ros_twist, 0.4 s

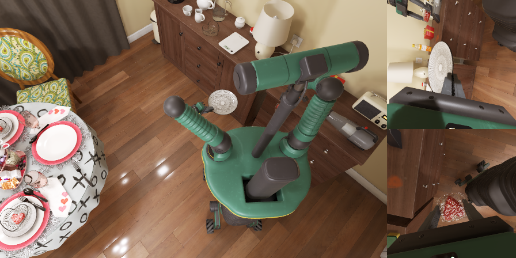R 350 -228 203, 0 0 -100, -91 40 0, 62. L 384 209 180, 42 -73 -54, -27 47 -84, 4. Base. Camera -403 360 1436, 46 -2 -89, -5 -100 0

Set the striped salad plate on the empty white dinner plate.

right_twist: {linear: {x: 0.000, y: -0.001, z: 0.000}, angular: {x: 0.00, y: -0.01, z: 0.00}}
right_gripper: {position: 0.062}
left_twist: {linear: {x: 0.000, y: -0.001, z: 0.000}, angular: {x: 0.00, y: 0.00, z: 0.00}}
left_gripper: {position: 0.000}
cmd_vel: {linear: {x: -0.042, y: 0.146}, angular: {z: 0.262}}
